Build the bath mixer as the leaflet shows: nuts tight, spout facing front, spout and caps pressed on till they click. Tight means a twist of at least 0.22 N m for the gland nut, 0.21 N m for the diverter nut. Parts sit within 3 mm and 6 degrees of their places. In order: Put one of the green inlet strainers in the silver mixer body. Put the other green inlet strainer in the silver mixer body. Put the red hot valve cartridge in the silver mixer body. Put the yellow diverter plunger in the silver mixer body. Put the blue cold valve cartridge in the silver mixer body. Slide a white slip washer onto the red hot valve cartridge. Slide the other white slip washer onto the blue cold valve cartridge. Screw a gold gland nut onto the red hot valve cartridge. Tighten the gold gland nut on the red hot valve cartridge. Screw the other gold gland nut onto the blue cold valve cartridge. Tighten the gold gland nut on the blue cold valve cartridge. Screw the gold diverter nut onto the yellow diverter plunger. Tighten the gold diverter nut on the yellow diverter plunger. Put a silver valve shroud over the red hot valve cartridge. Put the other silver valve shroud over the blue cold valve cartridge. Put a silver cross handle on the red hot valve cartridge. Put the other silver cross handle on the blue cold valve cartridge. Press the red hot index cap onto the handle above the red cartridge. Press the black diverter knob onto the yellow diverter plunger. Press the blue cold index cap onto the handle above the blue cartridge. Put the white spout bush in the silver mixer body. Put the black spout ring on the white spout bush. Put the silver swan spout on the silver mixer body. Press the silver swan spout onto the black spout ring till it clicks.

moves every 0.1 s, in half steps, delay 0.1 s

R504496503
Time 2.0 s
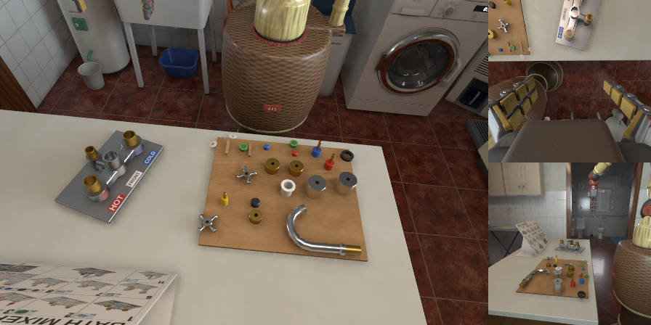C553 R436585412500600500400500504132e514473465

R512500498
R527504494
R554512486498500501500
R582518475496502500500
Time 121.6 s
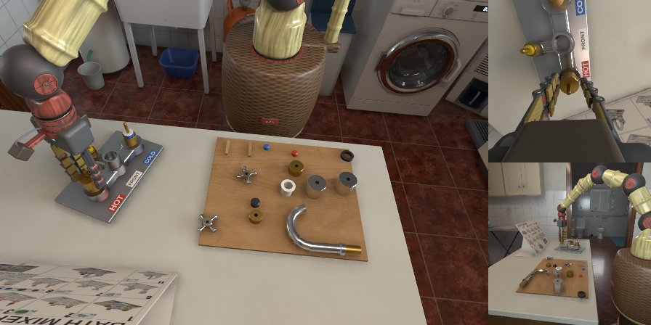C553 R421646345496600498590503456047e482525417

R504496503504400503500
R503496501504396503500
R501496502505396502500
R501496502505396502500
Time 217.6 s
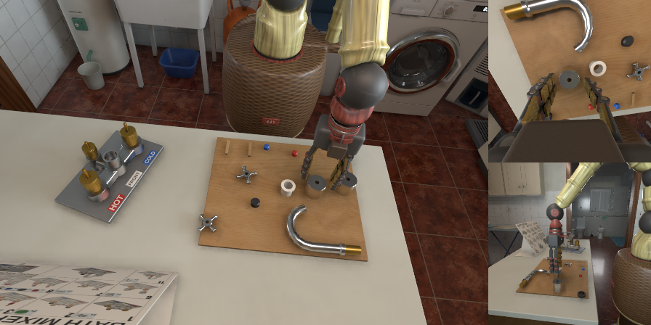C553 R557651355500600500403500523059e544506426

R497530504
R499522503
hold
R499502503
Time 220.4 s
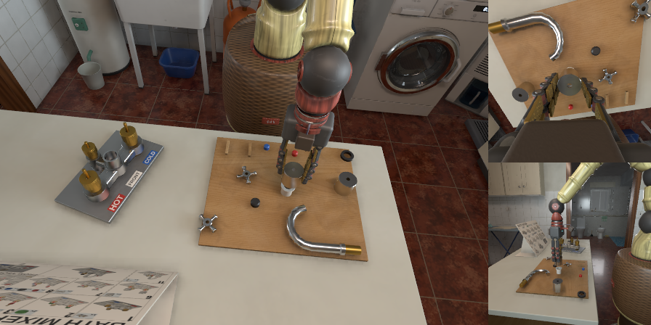C553 R536643353501600500403501523046e535502430

R375472493
R375474496
R374474494
R375474493
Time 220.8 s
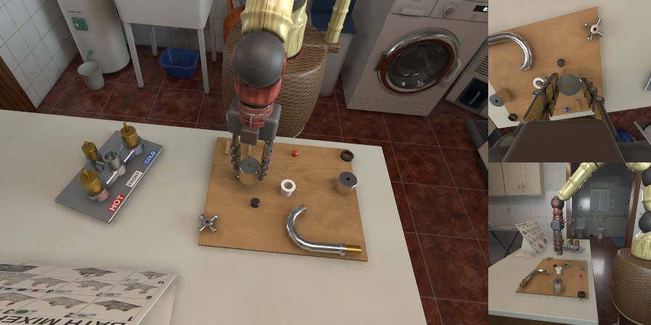C553 R509637351502600501403501523046e525502430

R375474493
R375474493
R376474495
R376474495
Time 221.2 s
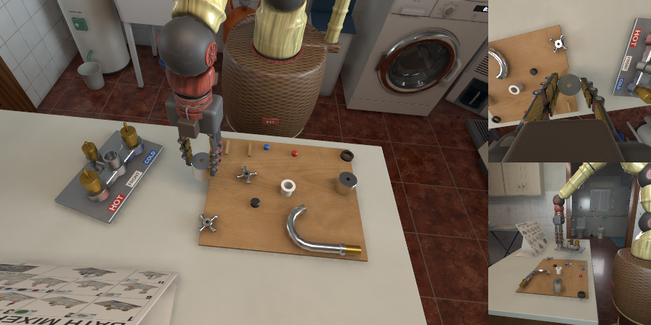C553 R482632349501600501403501523046e514504428

R378476494
R377474492
R377474492
R382474492
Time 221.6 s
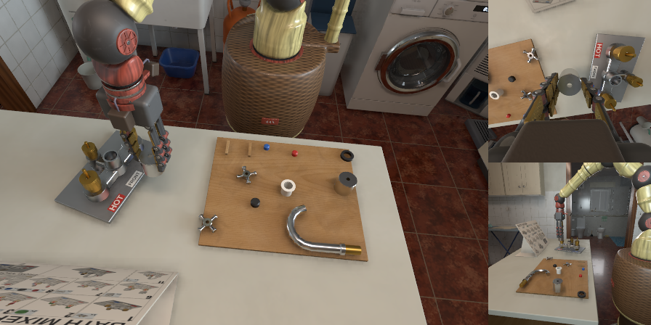C553 R458628348501600501403501523046e502508425

R388474495
R402476497
R418480497
R439488497
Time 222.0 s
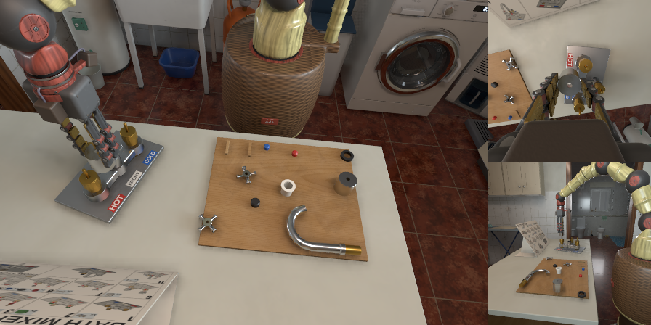C553 R430622346501600501403501523046e490514422

R458494498
R478504501
R494510501
R501506502
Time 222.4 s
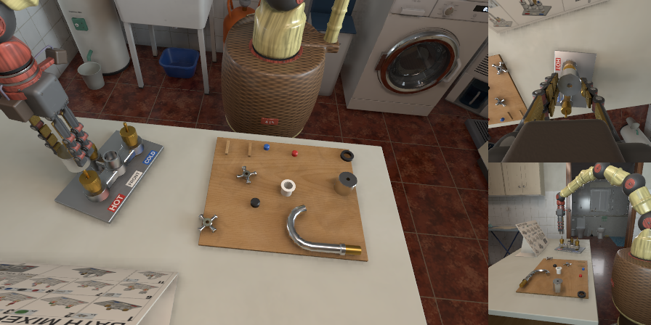C553 R420622345501600501403501523046e484518420

hold
R501496502
hold
hold
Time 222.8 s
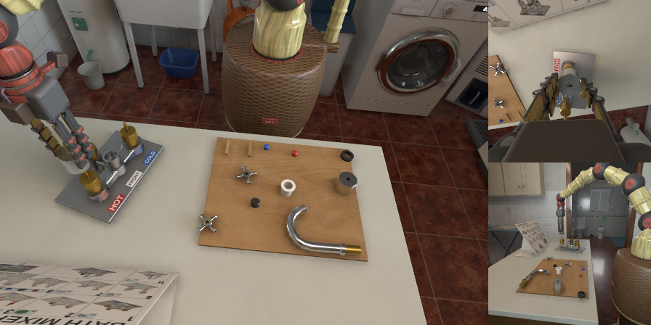C553 R419623345500600501403500523046e484519420

hold
R505496502
R508496502
hold
hold
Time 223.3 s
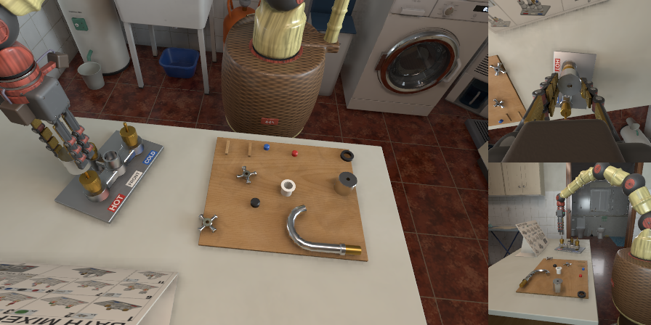C553 R420623345500600501403500523046e484519420

hold
R504506503
R506520503
R506534503
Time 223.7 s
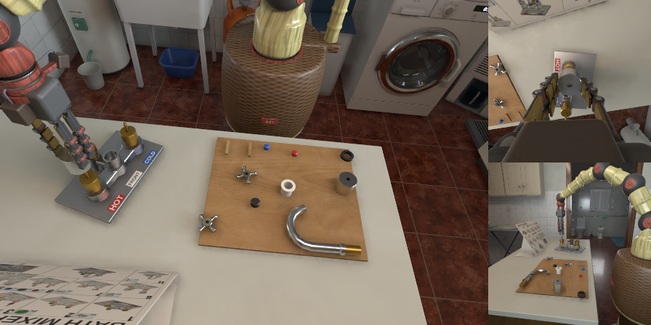C553 R420624345500600501403500523046e484519420

R504538503
R502530504
R502516504
R503504501
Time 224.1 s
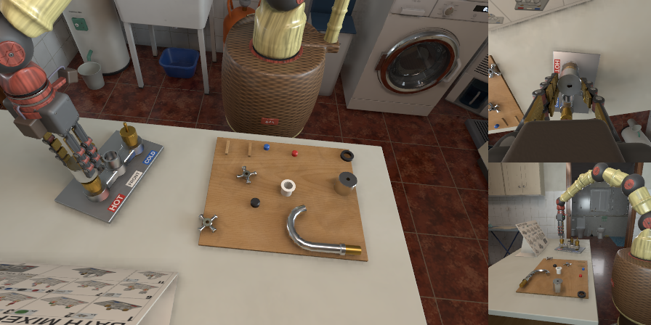C553 R420632345501600501403500523046e483522418

hold
hold
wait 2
R502498504
R502500504
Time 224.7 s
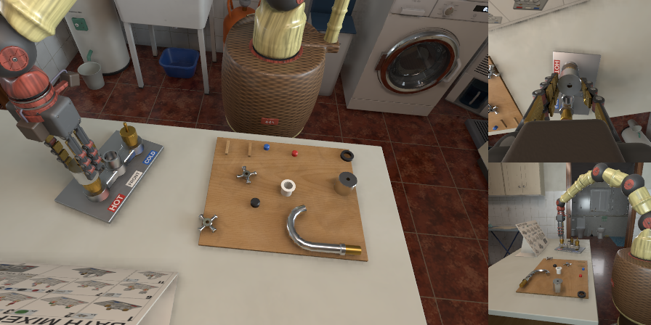C553 R420633345500600501403500523046e482522418

R502504504
R501506502
R501508502
R501506502
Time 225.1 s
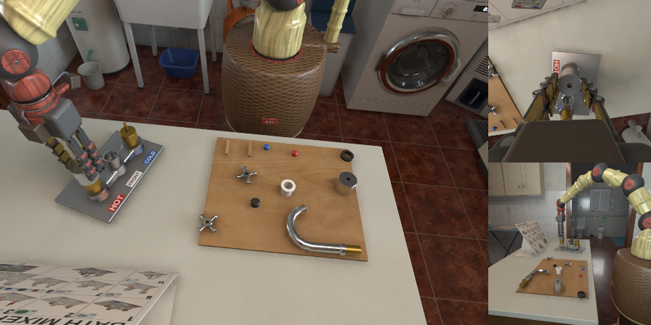C553 R420635345500600501403500523046e482523418

R504506503
R504506503
R504508503
R502508504
